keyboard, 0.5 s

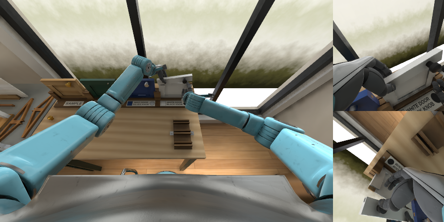R 117 468 481, 0 0 100, -16 99 0, 37, tips 15 19 124, 24 70 125, 6 72 125. L -9 455 533, 42 91 0, 0 0 -100, 13, tips 14 -32 124, 24 -60 125, 6 -60 125. Base. Head 0 56. Camera 631, 0 83 56, 100 0 0

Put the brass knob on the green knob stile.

R> s29 j41 x2 thumb 5 9 0 L> x13
